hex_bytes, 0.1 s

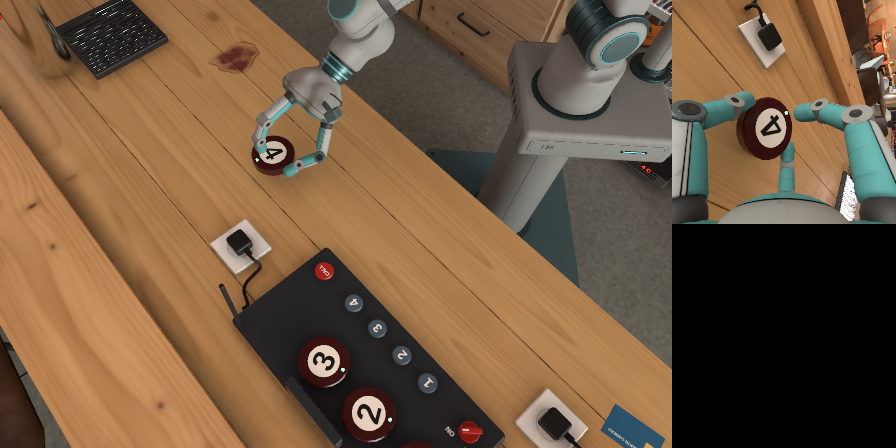R -126 835 612, -65 57 -51, -76 -41 51, 68, tips 0 -52 179, 21 12 172, -44 32 179. Camera 926, 0 88 48, 100 0 0

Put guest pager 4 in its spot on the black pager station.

8B878C8528468287C9B208007ED8018008008007F6811801
